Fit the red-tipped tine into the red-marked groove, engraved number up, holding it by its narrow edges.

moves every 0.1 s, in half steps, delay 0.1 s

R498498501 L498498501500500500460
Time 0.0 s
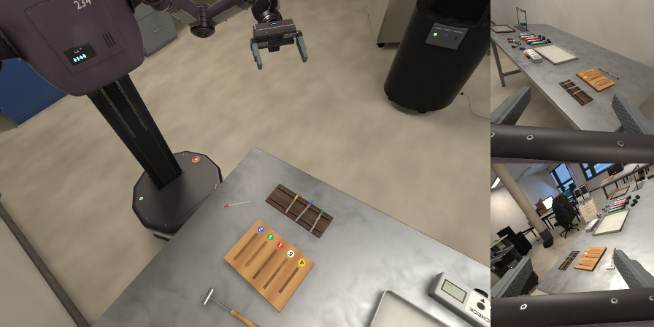C554 R395584287599510502498540408110e295606348 L517599404517524404402496482110e447613506

L495500494503504497460
L488504484508510493460
L484508472513514491500
L479508463518520487460
L473508457520524483460
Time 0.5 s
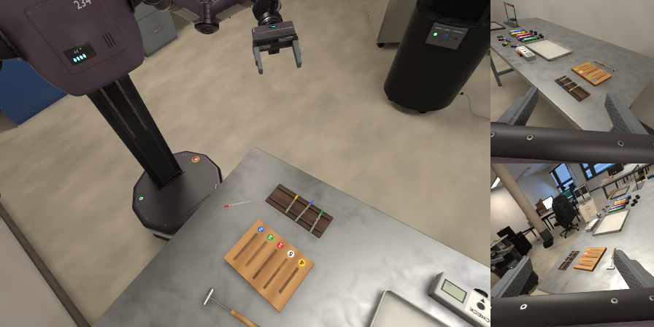C554 R395584287599510502498540408110e295605348 L514600399510530405400503490083e452610506

L473510457521524485460
L473510457520524486460
L473508457521524485467
L473508457521524485500
L475510458518524484500
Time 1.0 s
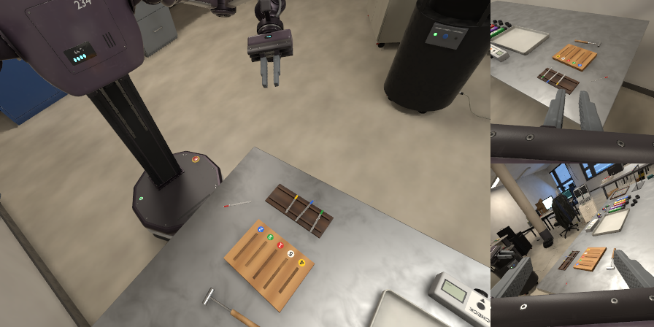C554 R395584287599510502497540408110e295606348 L507603386494549413403517516014e470596506

L476508463517522486500
L481506472516518488500e550436475
L486506478513514491500e538464467
L486506478512514490500e533494453
L482506470514518488500
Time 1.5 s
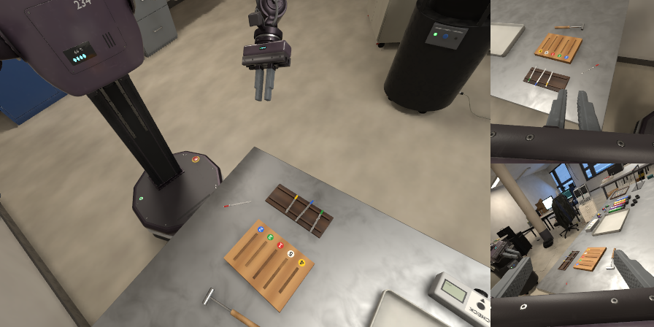C554 R395584287599510502497540408110e295605348 L502606377486563424410524536014e486579499

L479508463518520487500
L476508460520522486500e538510406
L476508460521524485500e537490408
R498498504 L476506460521524485500e531484405
R498498504 L476506460520524483500e527470408
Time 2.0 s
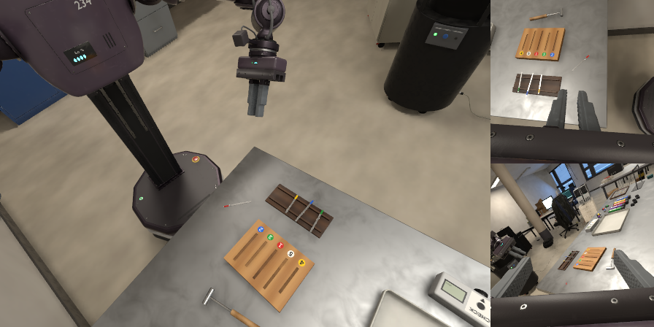C554 R395584287599510502497540408110e295606348 L496609366481578440423526559014e495581477

L476508460520524483500e523450417
L479506460521524485500e519434418
L480506462521524485500e512426419
L480508462521524485500e502428414
Re499496498 L480508462521524485500e493432412
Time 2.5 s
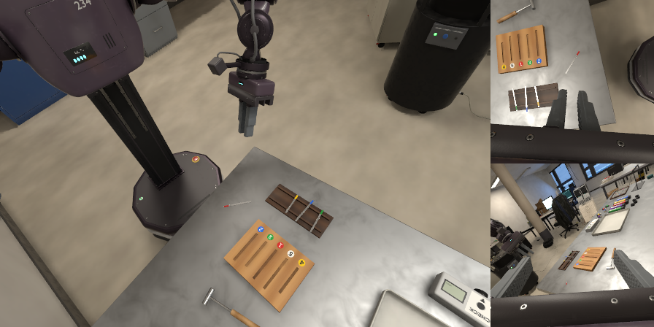C554 R395584287599510502497540408110e295606348 L491611355481589459442523578014e501567454

L480506462520524483500e484436411
L482506463520524483500e474438412
L482506463520524486500e462436406
L483506462520522486500e449442401
L483506462518522484500e440448406
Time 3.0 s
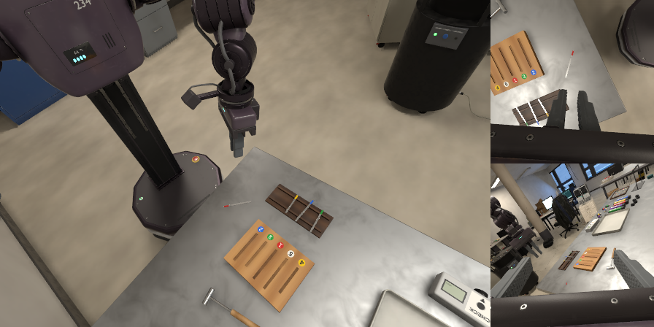C554 R395584287599510502498540408110e295606348 L486614344488598482465513593014e495548430

L484506469517520486500e437460414
L489502475514518488500e440474427
L493502482511512491500e449484444
L494500490508508493500e460492460
Le478498477
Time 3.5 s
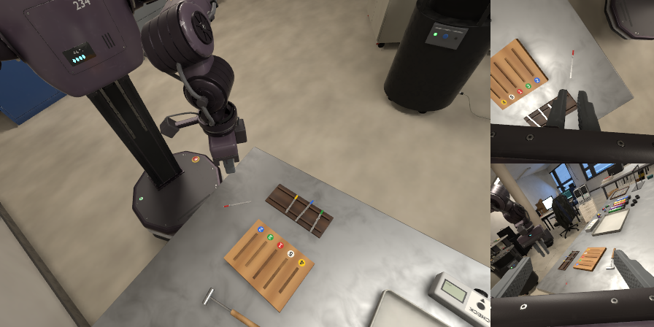C554 R395584287599510502498540408110e295605348 L482615335498600499483501598014e480538409

L498498501
hold
hold
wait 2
L500500506
L499500508
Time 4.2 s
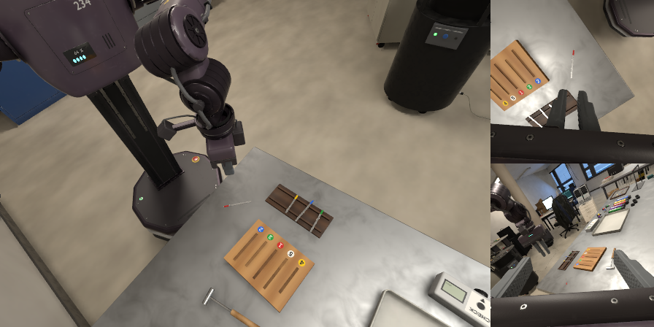C554 R395584287599510502498540408110e295606348 L482615334500600500484500599014e478537407

hold
hold
hold
hold
R500506503e502506496 L500506503e495510494
R500518503e502520496 L500518503e495522494
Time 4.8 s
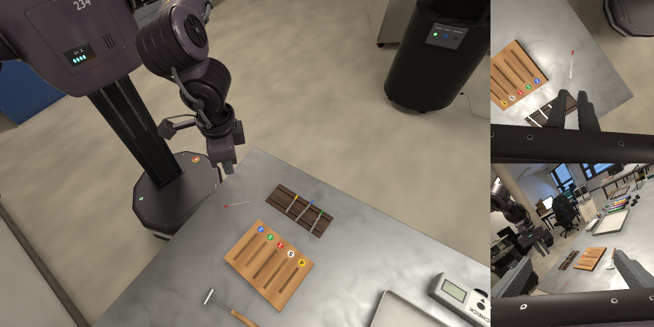C554 R395584287599510502498540408110e295606348 L482615334500600500484500599014e478537408

R500532503e502534496 L498532504e495536494
R500542503e500540497 L500542503e496544495
R500550503e500542500 L500552503e498550494
R501548504e500540500 L501550504e498548494
R501540504e500538497 L500542506e496544495
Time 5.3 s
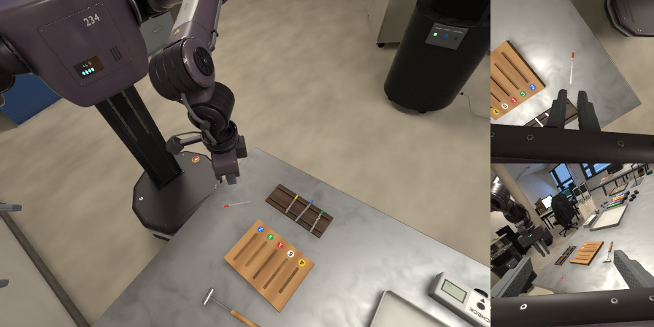C554 R395596287599510502498540408110e295615349 L481627334500600500484500599014e478547407

R500536506e502538496 L498538504e496542495
R498536504e502538496 L500536503e496542495
R500536503e500536494 L500536503e496542495
R501536502e500536494 L500536503e496542495
R500538503e502536496 L500538503e496540495
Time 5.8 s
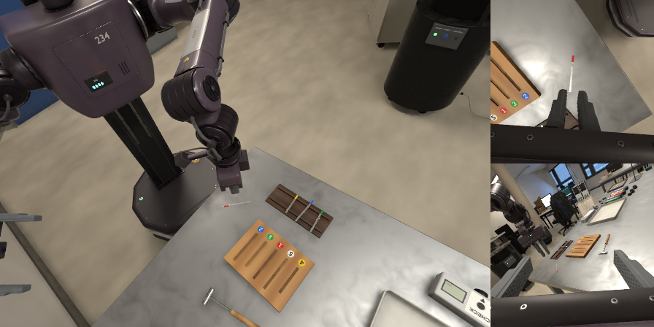C554 R395607287599510502498540408110e295626349 L482638334500600500484500599014e478559408

R500534503e500536497 L498536504e496538495
R500534503e499536496 L498536504e496540495
R500534503e500538494 L500536503e496542495
R500528503e502538493 L500530503e493538495
R500516503e502526493 L500516503e493526495
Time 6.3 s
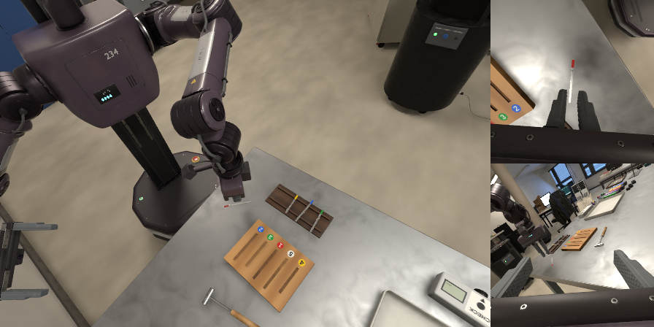C554 R395617287599510502498540408110e295637349 L481649334500600500484500599014e478569408

hold
hold
hold
hold
hold
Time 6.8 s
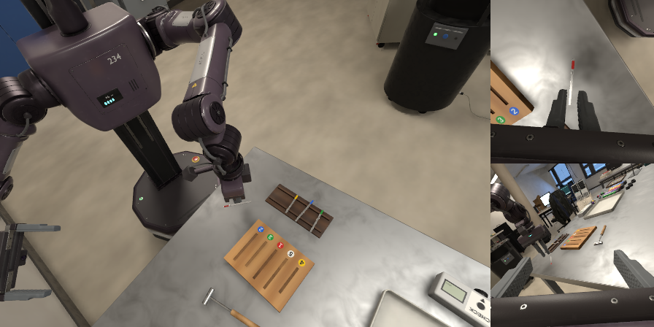C554 R395619287599510502498540408110e295641348 L481650334500600500484500599014e478572408

L503510503
L507520505e496506493
L510526505e496502495
L510526502e496502495
L505524503e495502494
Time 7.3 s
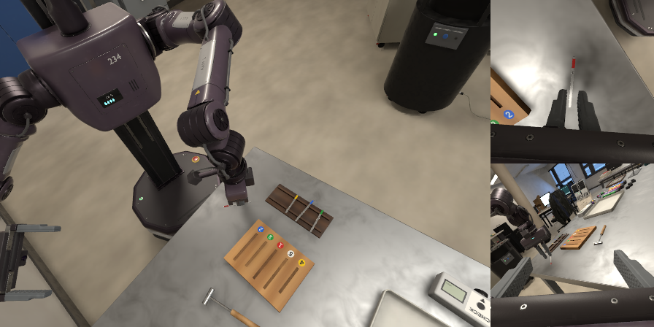C554 R395619287599510502498540408110e295641348 L483654334500600500484499599014e478573407

L501518502e495502494
L500510503e496500495
L501508504e495498497
Le493498495
L500504503
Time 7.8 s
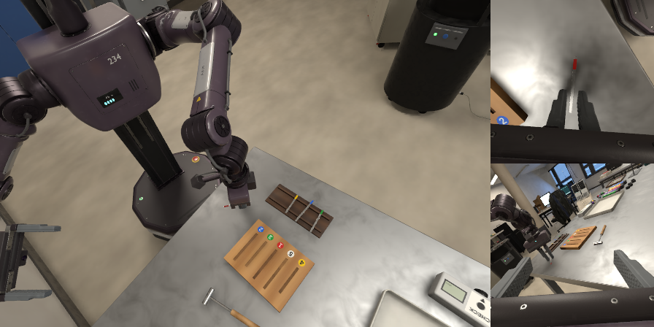C554 R395619287599510502498540408110e295641348 L484658334500600500484500599014e477572407

hold
hold
L500504503500500500497
hold
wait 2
L500504503500500500497
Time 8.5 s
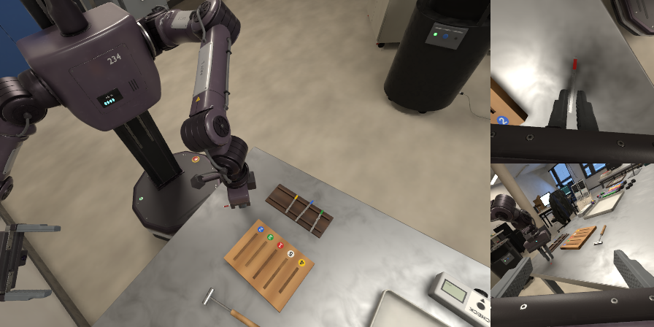C554 R395619287599510502498540408110e295641348 L484658334500600500484500599011e477571407

hold
L500504503500500500497
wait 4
L500504503500500500509
hold
hold
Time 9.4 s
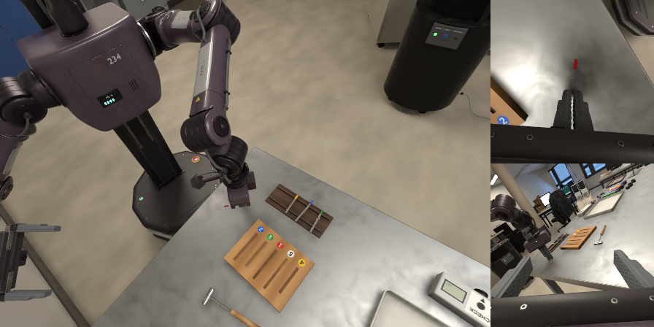C554 R395619287599510502498540408110e295641348 L484658334500600500484500599003e477572407

hold
hold
L500504503500500500509
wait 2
L500502503500500506500e498498501
L500500503498500513500e500498500
L500498503496500517500
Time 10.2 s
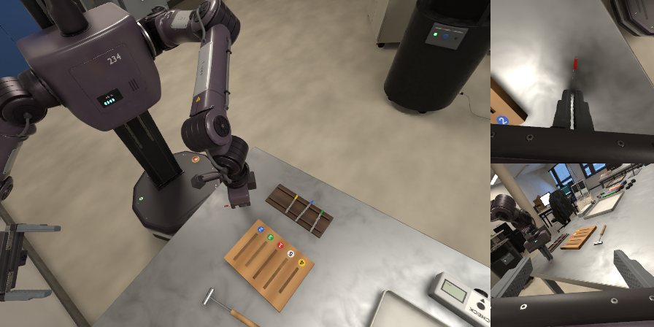C554 R395619287599510502498540408110e295641348 L484658334498600500484500599004e477571407

L501498504495500522500
L501498504497500527500
L500498503495500531500
L500498503493500532500
L500496503494500529509e504514499
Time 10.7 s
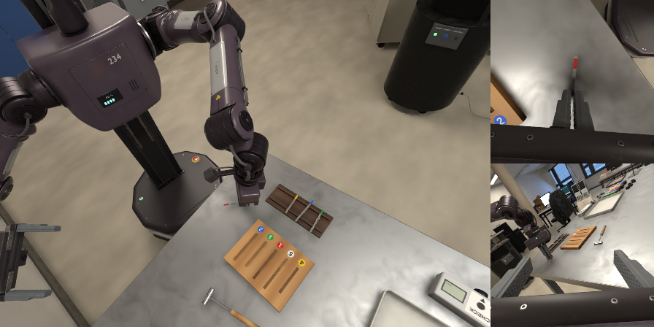C554 R395619287599510502498540408110e295641348 L484658334476597496484500599004e480574409

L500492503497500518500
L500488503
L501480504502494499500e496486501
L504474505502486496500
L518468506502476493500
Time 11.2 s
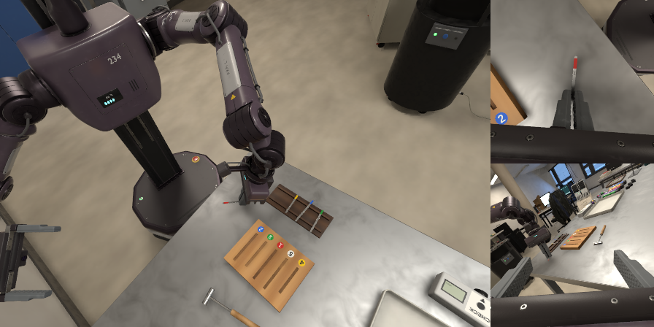C554 R395619287599510502498540408110e295641348 L484655334464593494482499598004e481573410

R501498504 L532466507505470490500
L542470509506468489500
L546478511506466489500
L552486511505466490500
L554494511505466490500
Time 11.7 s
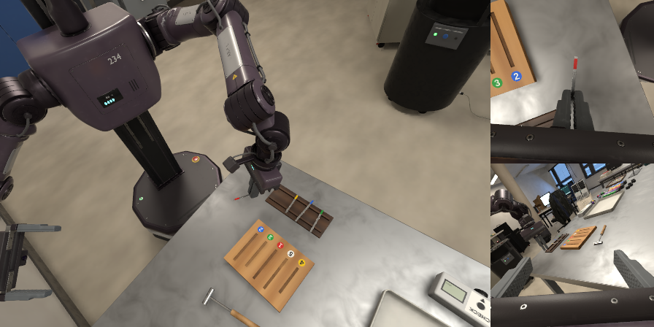C554 R395619287599510502498540408110e295641348 L493648336474596490456498590004e482569414

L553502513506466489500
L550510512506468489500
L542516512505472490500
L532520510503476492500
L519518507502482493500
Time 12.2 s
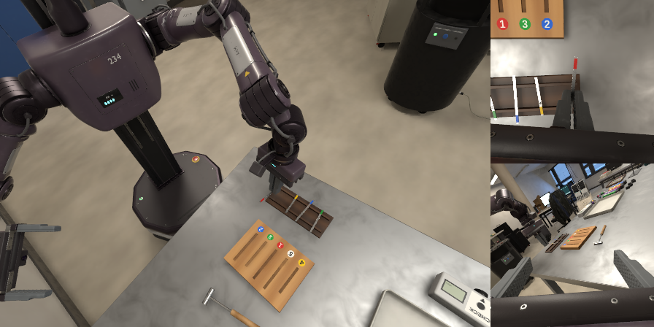C554 R395619287599510502498540408110e295641348 L507649338487599489430499571004e483571414

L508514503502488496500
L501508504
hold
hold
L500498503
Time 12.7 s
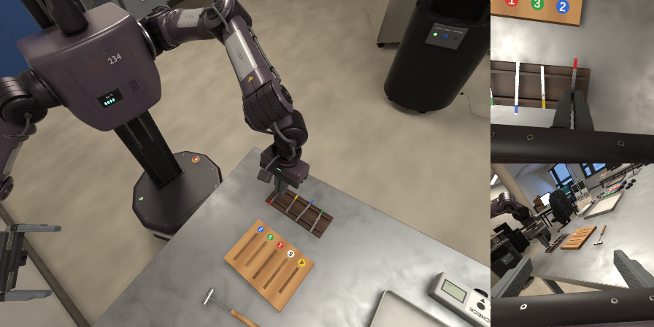C554 R395619287599510502498540408110e295641348 L510652338491599490423500564004e484573414

hold
hold
L498506504502500499500
L498512501503500497500
L498512501
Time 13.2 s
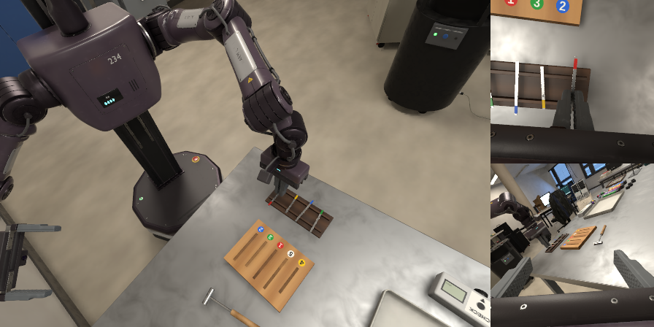C554 R395619287599510502498540408110e295641348 L510653338492599490423500564004e483573413

L500508503500500497500
L501504504500498497500
L498502504502498499510
hold
hold
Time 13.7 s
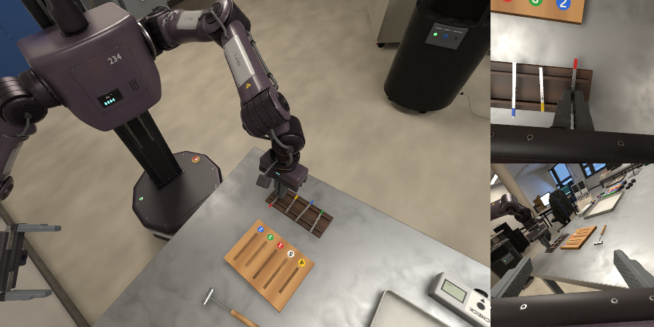C554 R395619287599510502498540408110e295641348 L510655338494599492423500564004e483574412

hold
hold
hold
L498498504498500501500
L500498503494500505500
L498498501488500510500
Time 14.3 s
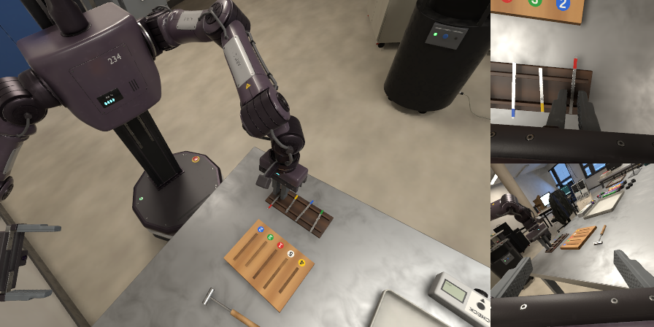C554 R395619287599510502498540408110e295641348 L510655338493599492423500564014e483574412

L497498503480500517500
L496496501477500520500
L497496500476500521500
L496496498474500519500
L497496500474500519500
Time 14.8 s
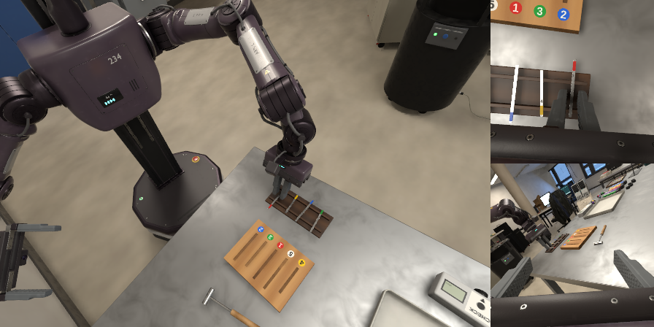C554 R395619287599510502498540408110e295641348 L509655337478594474423500564014e491577423

L496496501476500521500
L497496500480500517500
L498496501486500512500
L498498501492500507500
hold
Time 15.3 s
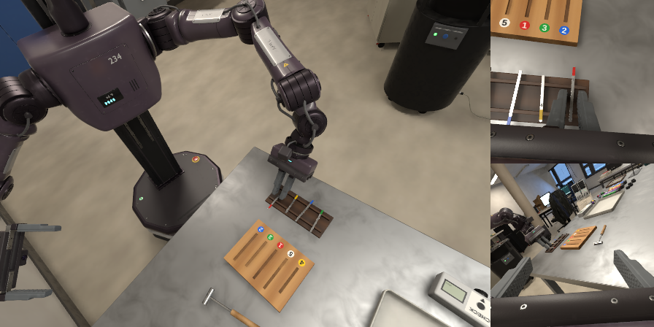C554 R395619287599510502498540408110e295641348 L509654336464583457423500564014e497583434

L500498503
hold
hold
L500500503
L498502501498500501497
hold
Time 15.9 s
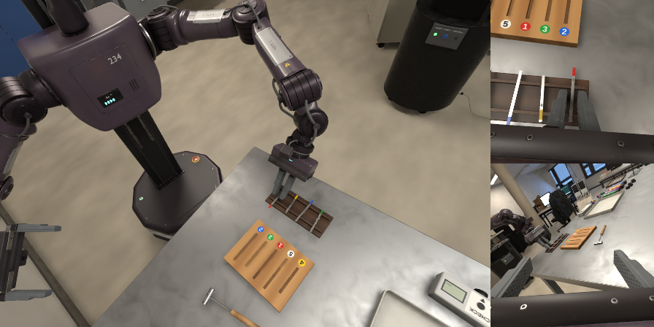C554 R395619287599510502498540408110e295641348 L509654336463582456423500564014e497584435

hold
hold
hold
L500498503500500500497
hold
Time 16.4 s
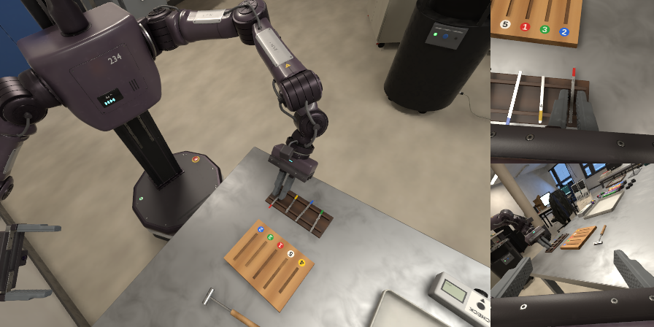C554 R395619287599510502498540408110e295641348 L509654336463582456423500564005e497584435

L498498504500500500497
hold
L500500503
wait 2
L498492501499500498507
L498484501
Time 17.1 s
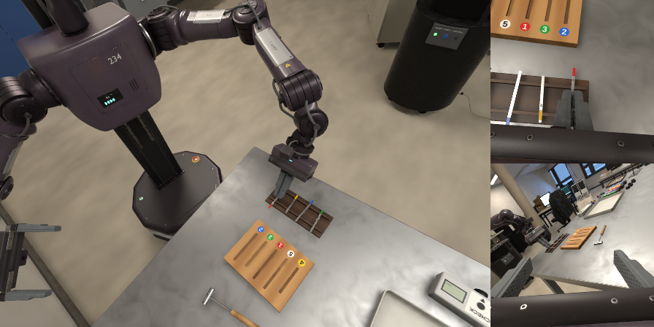C554 R395619287599510502498540408110e295641348 L509654336463582456423500564003e497584435

L499472496500500497500
L497464484500500494500
L488460455499502490500
L481464429500504487500
L480474415500504484500
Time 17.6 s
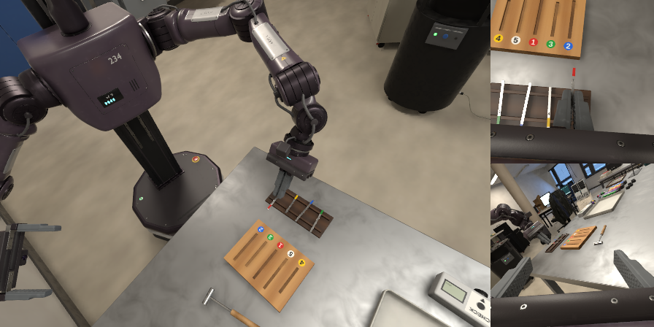C554 R395619287599510502498540408110e295641348 L508647331467583456423504564003e495580431

L480484409498502483500
L480496409498502483500
L480506412498502486500
L483512422500502487500
L486518438498502489500
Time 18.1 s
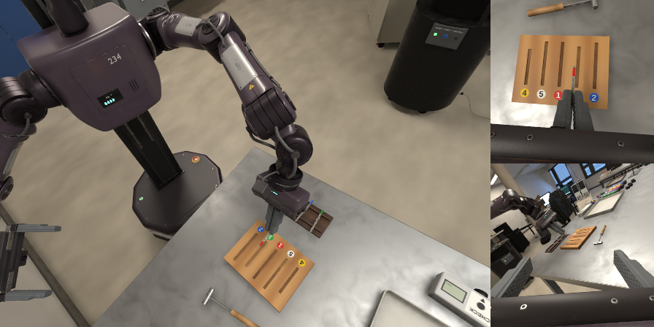C554 R395619287599510502498540408110e295641348 L502644306477587457427514567003e477580404

L488518458497502490500
L495522478498502494500e483530483
L498518494499500496500e496514495
L497514503e504504502
hold
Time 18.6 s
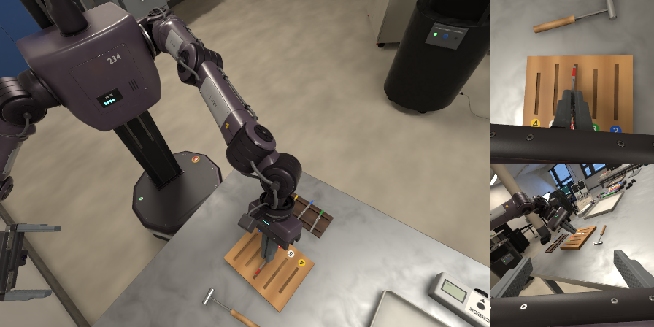C554 R395619287599510502497540408110e295641348 L500649294483589457429520568003e465588393

hold
hold
hold
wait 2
L499498508
L498498510
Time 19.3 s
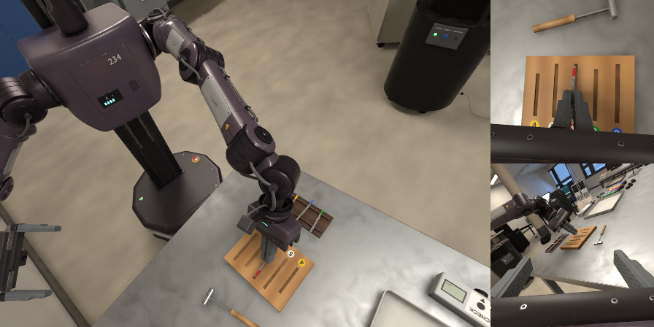C554 R395619287599510502498540408110e295641348 L500650294484589457429520568003e466588394

hold
hold
hold
L497504505
L495510504498502501500
L495512504
